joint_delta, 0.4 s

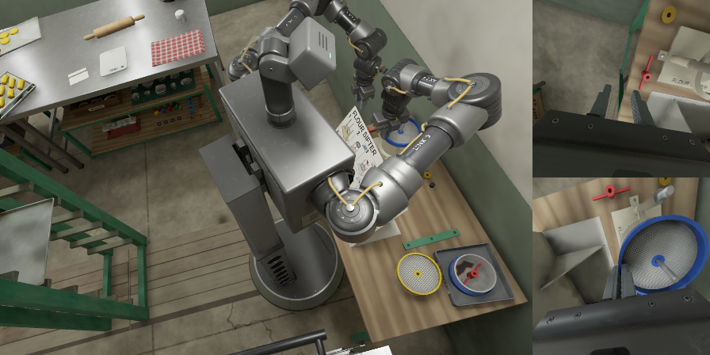R joints 101 -6 -113 96 -65 8 117, 463 25 181, 0 0 -100, 97 -26 0, 4. L joints 99 28 -124 104 -59 0 -30, 512 229 132, 0 0 -100, -26 -97 0, 36. Torso joints 880. Base. Camera -109 -432 1154, 10 48 -87, 87 -46 -15

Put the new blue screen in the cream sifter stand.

R421479433444552443469496 L498500499499501498500500 T502 B500500500
